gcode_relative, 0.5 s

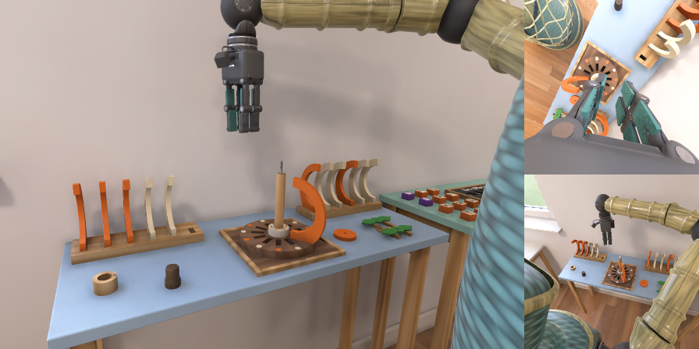R 697 -61 290, -2 -2 -100, 99 13 -2, 28. Camera 106 321 348, 78 -58 -24, -59 -81 3

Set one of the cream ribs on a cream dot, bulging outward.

G91 G1 X74.8 Y70.5 Z-30.9 A-0.1 B-0.9 C-59.7 S27.6
